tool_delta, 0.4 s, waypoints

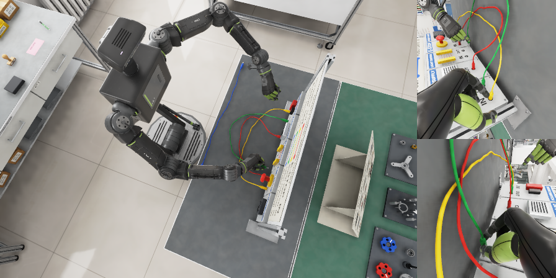R 188 1255 248, 73 64 -25, 34 -3 94, 0, tips 10 37 124, 16 58 126, 7 44 63, -10 41 57, -22 41 52. L 280 1176 613, 76 63 -18, 35 -17 92, 16, tips 15 -25 124, 15 -68 125, 7 -44 74, -10 -40 66, -21 -39 60. Base. Camera 1290, -7 95 30, 100 7 0

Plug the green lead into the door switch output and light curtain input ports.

R484539469519502472500t505508498i502491497m500501501r500502500l500501501 L500501499t500501500i500500500m500500500r500500500l500500500 B500500500
